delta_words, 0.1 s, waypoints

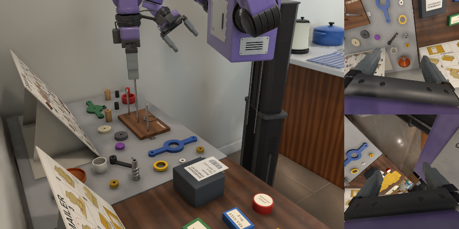R 48 247 1175, 62 67 -40, 78 -51 35, 94. L -118 247 806, 0 100 0, 16 0 -99, 94. Base. Camera 613, -1 44 90, 100 2 0

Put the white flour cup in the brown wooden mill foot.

R left 30 down 50 away 90 tipaway 19 ccw 13 tipleft 13 L right 0 B500500500
